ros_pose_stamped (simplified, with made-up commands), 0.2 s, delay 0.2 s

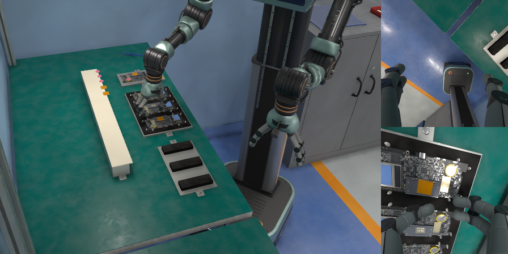R 364 -329 30, 10 -6 -99, 89 -44 11, 27, tips 0 -24 130, 12 20 130, -12 20 130. L 514 217 202, 0 0 -100, 0 -100 0, 126, tips 0 75 145, 12 -74 147, -12 -74 147. Base. Camera 1459 433 1004, -70 -37 -61, -49 87 4
right_pose: {position: {x: 0.3642, y: -0.3291, z: 0.0304}, orientation: {x: 0.847, y: 0.529, z: 0.025, w: 0.051}}
right_gripper: {position: 0.0268}
right_thumb: {thumb_x: 0.0000, thumb_y: -0.0237, thumb_z: 0.1302}
right_index: {index_x: 0.0115, index_y: 0.0204, index_z: 0.1305}
right_middle: {middle_x: -0.0115, middle_y: 0.0200, middle_z: 0.1303}
left_pose: {position: {x: 0.5143, y: 0.2166, z: 0.2022}, orientation: {x: 1.000, y: 0.000, z: -0.001, w: 0.000}}
left_gripper: {position: 0.1261}
left_thumb: {thumb_x: 0.0000, thumb_y: 0.0751, thumb_z: 0.1454}
left_index: {index_x: 0.0115, index_y: -0.0741, index_z: 0.1465}
left_middle: {middle_x: -0.0115, middle_y: -0.0741, middle_z: 0.1465}
base: {forward: 0.0000, left: 0.0000, turn_left: 0.000}

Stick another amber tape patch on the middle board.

right_pose: {position: {x: 0.3618, y: -0.4206, z: 0.0490}, orientation: {x: 0.671, y: 0.741, z: 0.017, w: 0.028}}
right_gripper: {position: 0.0259}
right_thumb: {thumb_x: 0.0000, thumb_y: -0.0225, thumb_z: 0.1293}
right_index: {index_x: 0.0115, index_y: 0.0210, index_z: 0.1304}
right_middle: {middle_x: -0.0115, middle_y: 0.0206, middle_z: 0.1302}
left_pose: {position: {x: 0.5139, y: 0.2151, z: 0.2025}, orientation: {x: 1.000, y: 0.000, z: -0.001, w: -0.001}}
base: {forward: -0.0001, left: -0.0001, turn_left: 0.000}
